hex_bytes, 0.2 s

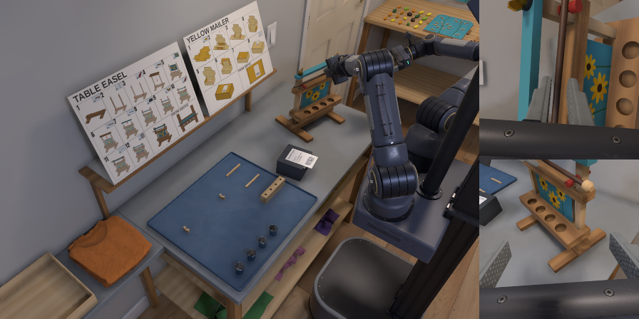R 616 875 1530, -90 44 -5, -6 0 100, 110. L 381 874 1476, -16 60 78, 39 77 -51, 17. Base. Camera 1159, 0 69 73, 100 0 0

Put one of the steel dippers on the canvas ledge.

8017FC7FC8008008000007138586E87977E37589EA800800800
